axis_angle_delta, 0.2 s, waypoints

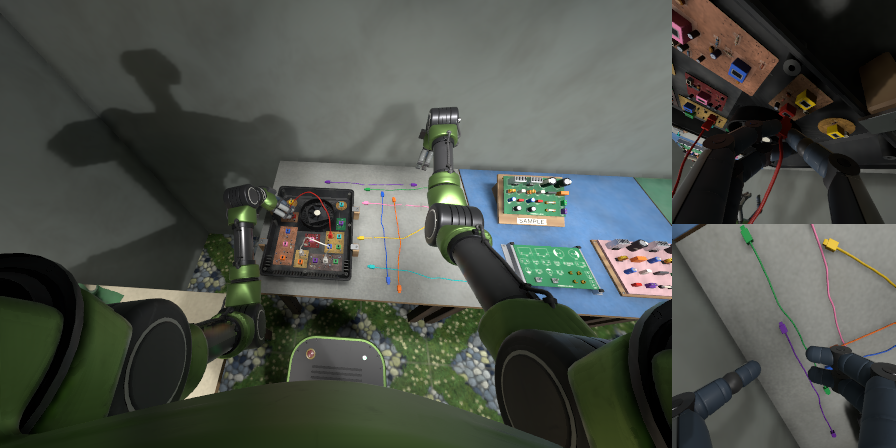R 804 -287 139, 0 1 -100, -95 31 0, 45, tips 0 -32 133, 12 29 134, -12 31 133. L 598 206 63, 17 -59 -79, 84 51 -20, 0, tips 0 10 147, 12 -11 144, -12 2 139. Base. Camera 103 4 792, 52 3 -85, 6 -100 0

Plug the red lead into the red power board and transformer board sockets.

right position: 0.0 -0.1 0.0; rotation: 0.92 -0.10 -0.39 0.2; gripper: 2.9; thumb: 0.0 0.8 -0.4; index: 0.0 -0.7 -0.3; middle: 0.0 -0.9 -0.3
left position: 0.1 -0.4 -0.7; rotation: -0.01 -0.05 -1.00 6.6; thumb: 0.0 -2.0 -1.0; index: 0.0 2.2 -1.2; middle: 0.0 0.3 -0.3
base: -0.1 -0.1 0.0
